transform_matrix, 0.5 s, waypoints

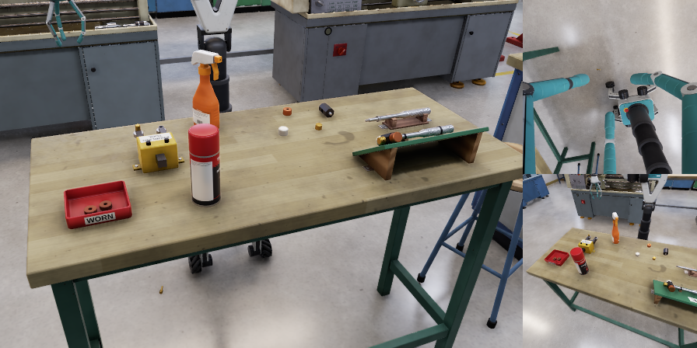R 120 -583 1168, 0 0 -100, -74 67 0, 65, tips 0 -39 199, 34 20 200, -34 19 199. Base. Camera 1988 -496 1714, -79 29 -54, 32 95 3
matrix: -0.671 -0.742 0.003 0.120 -0.742 0.671 0.002 -0.583 -0.003 -0.001 -1.000 1.168; gripper: 0.065; thumb: 0.000 -0.039 0.199; index: 0.034 0.020 0.200; middle: -0.034 0.019 0.199
base: 0.000 0.000 0.000

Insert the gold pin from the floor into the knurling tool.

matrix: -0.454 -0.891 -0.010 0.258 -0.881 0.448 0.150 -0.549 -0.129 0.077 -0.989 1.047; gripper: 0.066; middle: -0.033 0.020 0.199
